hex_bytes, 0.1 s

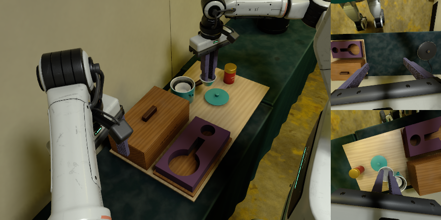R 117 687 800, 1 100 -1, -85 0 -53, 17. L -142 516 314, 0 100 0, -47 0 -88, 128. Base. Camera 814, -3 73 68, 100 4 0

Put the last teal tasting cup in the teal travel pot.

7358D07FC800800800D7F800800800800800800000800800800
